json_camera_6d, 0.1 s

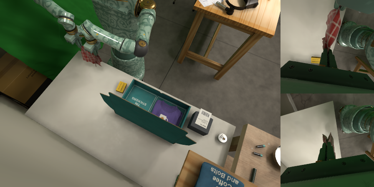R -399 -318 1057, 2 41 91, 48 -80 36, 3. L -287 -262 1034, -7 37 93, 47 -81 35, 3. Base. Camera 1864, 2 -39 -92
{"right": {"position": [-0.399, -0.318, 1.057], "rotation": [-0.879, -0.428, 0.211, 0.477, -0.804, 0.356], "gripper": 0.003}, "left": {"position": [-0.287, -0.262, 1.034], "rotation": [-0.881, -0.460, 0.113, 0.468, -0.809, 0.355], "gripper": 0.003}, "base": [0.000, 0.000, 0.000]}

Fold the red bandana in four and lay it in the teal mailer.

{"right": {"position": [-0.399, -0.318, 1.057], "rotation": [-0.879, -0.428, 0.209, 0.476, -0.804, 0.355], "gripper": 0.005}, "left": {"position": [-0.287, -0.262, 1.034], "rotation": [-0.882, -0.458, 0.114, 0.466, -0.810, 0.356], "gripper": 0.005}, "base": [0.000, 0.000, 0.000]}
